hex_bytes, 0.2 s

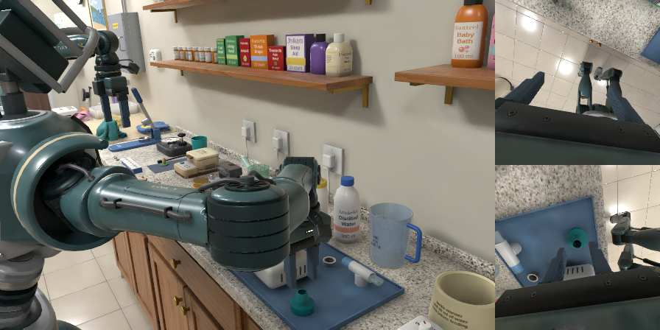R 76 464 683, -1 100 -1, -85 -1 -53, 40. L -380 231 1134, 0 100 0, 65 0 -76, 110. Base. Camera 547, -2 32 95, 100 6 0

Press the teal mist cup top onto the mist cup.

8037EE924800800800A34800800800800800800000800800800
